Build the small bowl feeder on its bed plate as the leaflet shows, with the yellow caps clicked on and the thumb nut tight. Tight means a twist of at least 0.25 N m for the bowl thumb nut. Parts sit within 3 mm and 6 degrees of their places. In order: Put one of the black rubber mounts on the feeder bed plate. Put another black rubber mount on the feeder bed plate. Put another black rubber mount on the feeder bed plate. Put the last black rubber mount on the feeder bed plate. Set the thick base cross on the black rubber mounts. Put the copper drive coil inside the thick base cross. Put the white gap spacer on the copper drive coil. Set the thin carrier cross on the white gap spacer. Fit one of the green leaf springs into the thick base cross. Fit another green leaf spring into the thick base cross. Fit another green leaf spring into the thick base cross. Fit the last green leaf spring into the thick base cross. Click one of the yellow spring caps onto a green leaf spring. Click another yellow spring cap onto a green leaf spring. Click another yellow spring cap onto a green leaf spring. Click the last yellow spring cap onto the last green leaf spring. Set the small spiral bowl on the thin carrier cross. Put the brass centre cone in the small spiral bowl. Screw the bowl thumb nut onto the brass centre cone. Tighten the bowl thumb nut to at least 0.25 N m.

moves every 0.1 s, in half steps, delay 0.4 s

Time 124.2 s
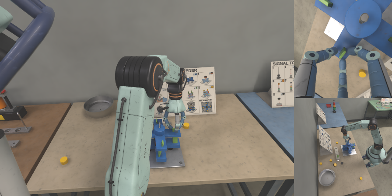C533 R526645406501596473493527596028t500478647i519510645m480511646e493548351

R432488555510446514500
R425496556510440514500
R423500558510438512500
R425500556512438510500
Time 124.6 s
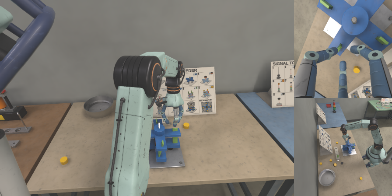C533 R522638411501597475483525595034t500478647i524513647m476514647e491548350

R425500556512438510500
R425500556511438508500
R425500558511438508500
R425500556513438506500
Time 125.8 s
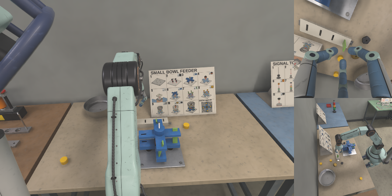C533 R476639448500600499400500504028t500478647i519511647m480511647e478557364

R500500500
hold
R500510502
R499530504500498502500
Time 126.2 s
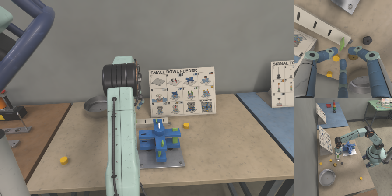C533 R473646450500600500400501496028t500478647i519511647m480511647e477559366

R499544504
R502544502
R500532500
R500516500
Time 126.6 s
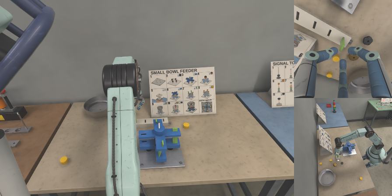C533 R473647450500600501400500496028t500478647i519511647m480511647e477559366

hold
hold
hold
Rt500505500i495497500m506497500
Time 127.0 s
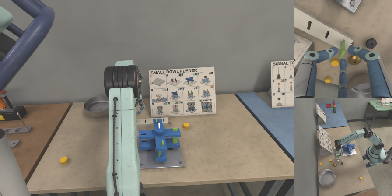C533 R473655451499600500400500496028t500478647i519511647m480511647e477561369

hold
Rt500505500i494497499m506497499
Rt500505500i494497499m506497499
Rt500505500i495497500m505497500
Rt500505500i496497500m504497500
Rt500501500i495497500m505497500
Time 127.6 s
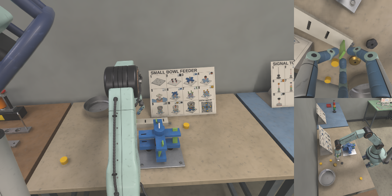C533 R473655451500600500400500496020t500482647i516509647m484509647e477562369

Ri500500499m505497499
Rt500500499m506496499
Rt500506497i495496497m504497497
Rt500513494i486492493m511493492
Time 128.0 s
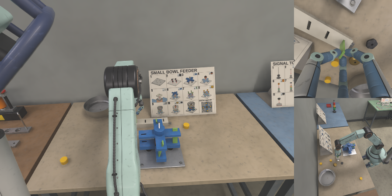C533 R473655451500600500400500496009t500487647i511506647m489506647e477562369

Rt500518490i480488487m517489486
Rt500519490i481487486m519487485
Rm518487486
Ri483487487
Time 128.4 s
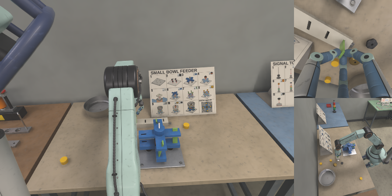C533 R473655451500600501400500496005t500486647i509506646m494505647e477562369

Rt500517491
hold
R500490500
R500470500
R500452500m517486486
R500442500
R500428500
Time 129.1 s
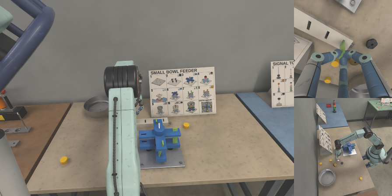C533 R473655451500600500400500496001t500488646i506505645m494504646e477562369

R500410498
R502398490500506500500
R506398479500518500500
R511412459502532500500i484486487m516486487
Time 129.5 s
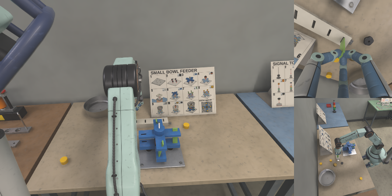C533 R473646451500600501400500496001t500488646i505504645m494504646e477559367

R517440436506548501500
R520464420508560503500
R520486418505564505500
R522498419505566505500
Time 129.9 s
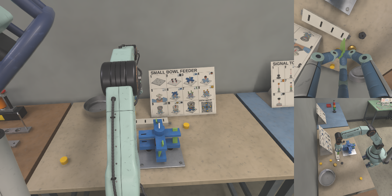C533 R473625449500600501400500502001t500488647i505504645m494504646e478554361

R522500419507566505500
R520498416507564507500t500518490i484485487m516485487
R523498415507564509500
R522500417507564509500
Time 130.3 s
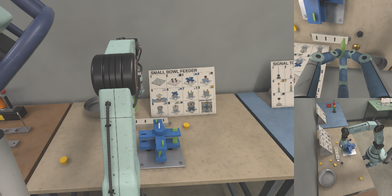C533 R477617433499600507409496542001t500488647i505504645m494504646e479543343

R520500416506566511500
R520502420504562511500
R520506430504556511500
R515516450503542509500
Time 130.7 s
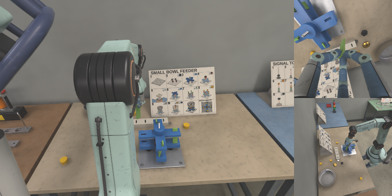C533 R482617415499599513440489579001t500488647i505504645m494504646e479536322

R508530475501524504500i485485487m515485487
R503530496
R500516502498502500500
hold
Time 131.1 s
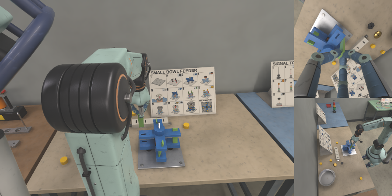C533 R486617398498598519483481597001t500488647i505504645m494504646e477534302

hold
hold
R502504502498498498500
R502508502496496497500i486485488m514485488
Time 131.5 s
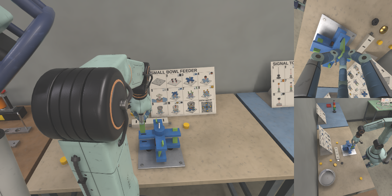C533 R487622395499598520495480598001t500487647i505504645m494503646e477534301

R502510502
R504510503
R503510505500498500500
R501510504
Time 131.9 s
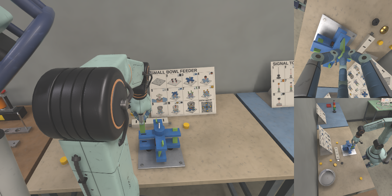C533 R487623395499598519494481598001t500487647i505504645m494503646e477534301

R499520504
R499532506
R500540510t499519489i487485488m513485488
R500546510
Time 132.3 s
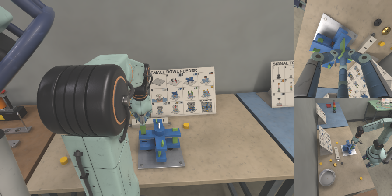C533 R488625396500598518492482598001t500487647i505504645m494503646e477534303

R498548510
R498546510
R501536508
R501528506
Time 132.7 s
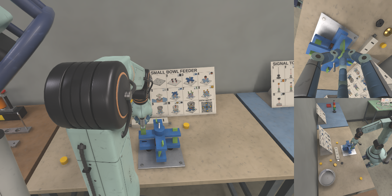C533 R488631397500598518492482598001t500487647i505504645m494503646e478534307

R501524504
R499522504t499519489i488484489m513485489
R500512502
hold
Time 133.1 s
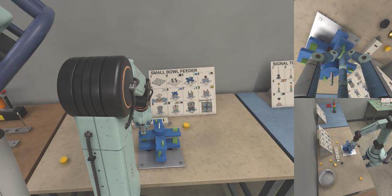C533 R488641399499598518492482598001t500487647i505504645m494503646e479534314

R500502500
hold
Rt499515492i491488492m510491492
R500500500t500505498i497496498m503496498
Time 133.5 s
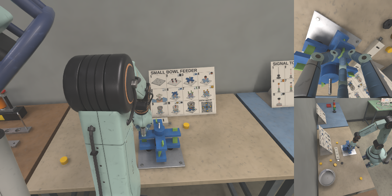C533 R488645400499598518492482598001t500487647i506503645m494503646e479535317

Rt500499500i501500500m499500500
Rt500497500i503501500m497501500
Rt500495500i504502500m496502500
Rt500483500i518509500m482510500
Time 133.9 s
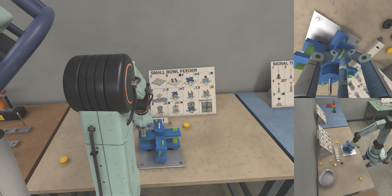C533 R488645400499598518492482598001t500487647i506503645m494503646e479535317

Rt500474499i524513500m477513499
Rt500474499i518510501m483510500
Rt500489499i509505500
Rt500504501
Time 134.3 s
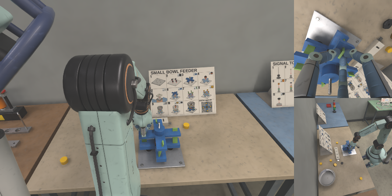C533 R488645400499598518492482598009t500484646i509506646m490506646e479535317

Rt500508501
hold
hold
Rt500501500
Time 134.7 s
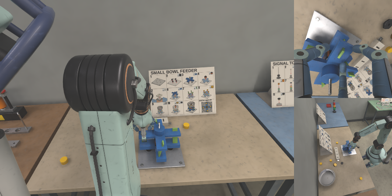C533 R488645400499598518492482598056t500459646i529517646m471517646e479535317

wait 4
R500496500
R500484498
R501468496498500500500
R500456498486500500500
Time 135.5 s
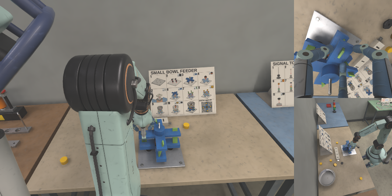C533 R488645400499598518492482598051t500466646i529517646m471517646e479535317

R499450504476500500500
R499460508476500500500
R499472506482500499500
R500486502490500500500
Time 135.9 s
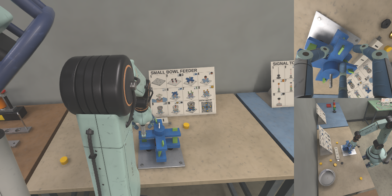C533 R488640399500599516492484598051t500466646i529517646m471517646e479535315

R500496500
hold
hold
hold
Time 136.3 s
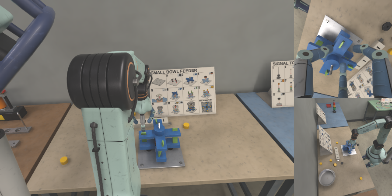C533 R488632400500600501492499600051t500466646i529517646m471517646e479535319

B501500500
B508504500
B521511500
B535518500
B544523499
B548525499
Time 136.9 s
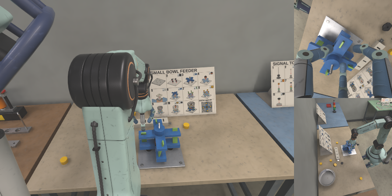C533 R488632400499600500492500600051t500466646i529517646m471517646e479535320

B546523500
B538519500
B526513500
B511506500
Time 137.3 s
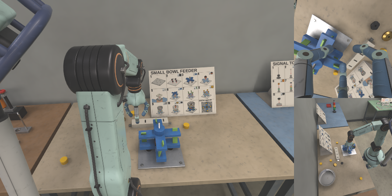C533 R479632416499600500492500600051t500466646i529517646m471517646e472535333

hold
hold
hold
R500500502
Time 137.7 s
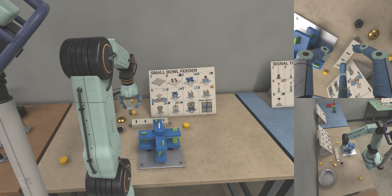C533 R471632431500600500492500600051t500466646i529517646m471517646e463535350

hold
hold
R500500500
hold
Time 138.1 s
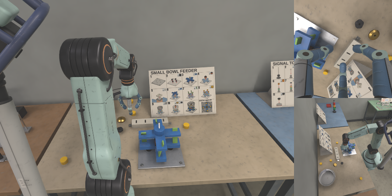C533 R471632430499600500492500600051t500466646i529517646m471517646e463535350

hold
R496508522
R494516546502500500500
R490526571
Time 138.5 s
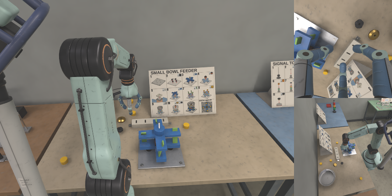C533 R471632430499600500492500600051t500466646i529517646m471517646e463535350

R487532587504500501500
R485536599506500499500
R485538603
R485538601506500501500
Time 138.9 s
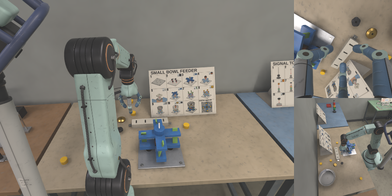C533 R470634436499600501492499600051t500466646i529517646m471517646e463536355

R485538601506500501500
R485536603506500501500
R485536603506500499500
R485538601506500499500
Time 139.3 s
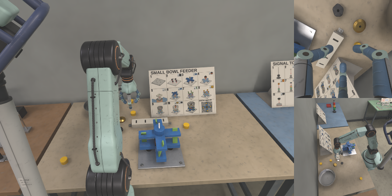C533 R467642458500600503492497600051t500466646i529517646m471517646e464543374

R485538601506500501500
R486538603506500501500
R486536603506500499500
R485536599506500499500
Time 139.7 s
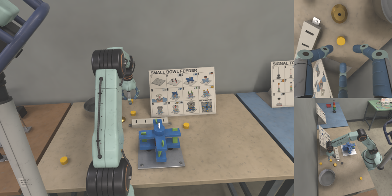C533 R464650480500600505492495600051t500466646i529517646m471517646e463555392

R487534591506500501500
R491534563506500501500
R496530536
R497516516
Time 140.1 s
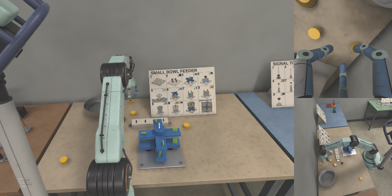C533 R461658502500600508492492599051t500466646i529517646m471517646e462574409

R499506506
hold
hold
R502520500
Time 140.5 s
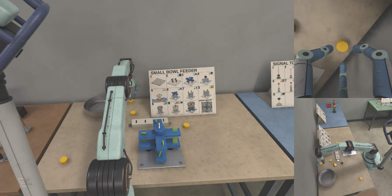C533 R459665513500599510492490599051t500466646i529517646m471517646e462594420

R502540500
R500548498
R500542500
R500524500
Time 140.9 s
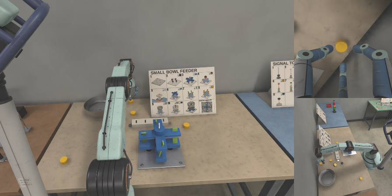C533 R459666514500599511492489599051t500466646i529517646m471517646e461595420

hold
hold
hold
Rt500505500i497498500m504498500
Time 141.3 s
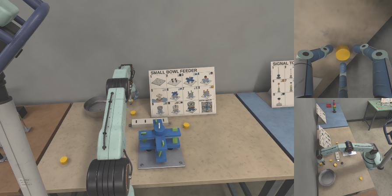C533 R460675514500599511492489599051t500466646i529517646m471517646e462597421

hold
Rt500505500i497498501m504498500
Rt500505500i497499500m504498500
Rt500505500i496498500m504498500
Rt500505500i496498500m504498500
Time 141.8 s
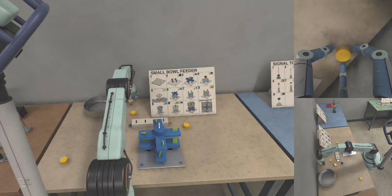C533 R460675513500599511492489599049t500468646i529516646m471517646e462597421

Rt500505500i496498500m504497500
Rt500505500i496498500m504497500
Rt500499500i500500501m504497500
Rt500505498i493496497m506496497
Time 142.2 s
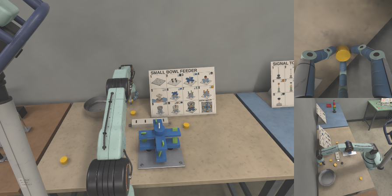C533 R460675513500599511492489599038t500475646i525514646m477514646e462597421

Rt500516492i480488489m519489489
Rt500521490i475485486m523487486
Ri477486487
Ri477486487
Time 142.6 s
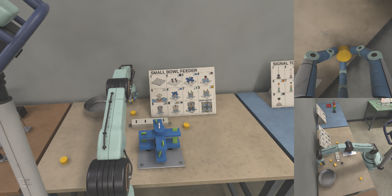C533 R460675513500599511492489599032t500478647i523513647m480512647e462597421

R500496500t500520490i476486486m523487486
R500480500i476485486
R500458500t500521489i475485485m524487485
R500436498i475484485m524486485
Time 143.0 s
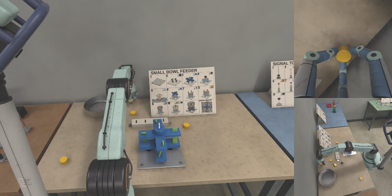C533 R460675513500599511492489599027t500480646i521512646m481511645e462597421

R500426498i474484484m525486484
R500436500t500522488
R500456500i473483483m526485483
R500478500t500525486i470482480m529483480
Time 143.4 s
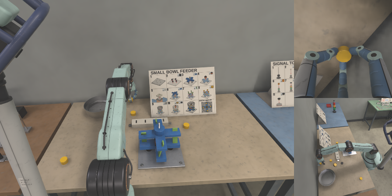C533 R460671514500599511492489599027t500480646i521512646m482511645e462596421

Ri470481480
Rt500526485i469481479m530483479
hold
hold
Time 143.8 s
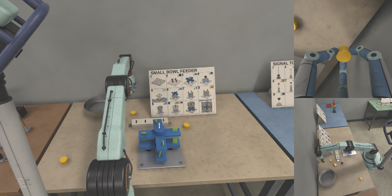C533 R460657513500599511492489599027t500480646i521512646m482511645e462593420

hold
hold
R500502498
hold
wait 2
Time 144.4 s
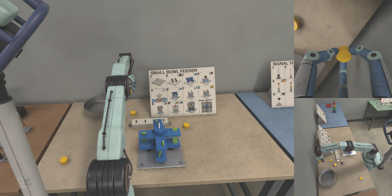C533 R460656513500599511492489599027t500480646i521512646m482511645e462593420

B496502500
B487509500
B474517500
B464524500
B459526500
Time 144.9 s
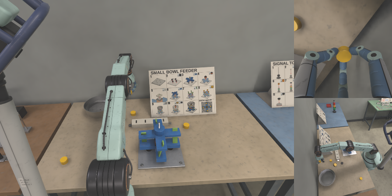C533 R460657513500599511492489599027t500480646i521512646m482511645e462593419

B463524500
B471519500
B485510501
R501502504500498500500
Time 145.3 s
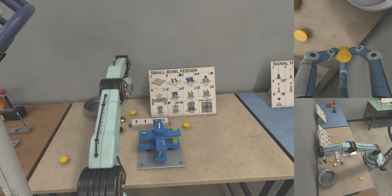C533 R454657503500599511492489599027t500480646i520512646m482511645e456593409

hold
Rt500525486i470480479
hold
hold
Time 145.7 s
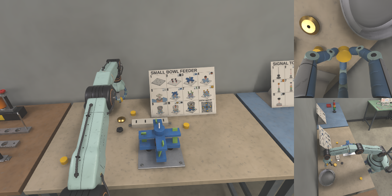C533 R445656490500599511492489599027t500480646i520512646m482511645e448593396

hold
R500496500
R500476498
R503454494m529482480
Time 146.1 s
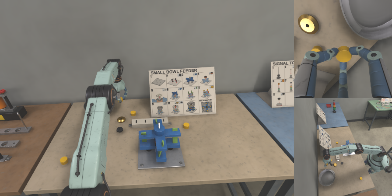C533 R446657491500599511491489599027t500480646i521512646m482511645e448592397

R509432481
R516418464
R528430440
R538450419
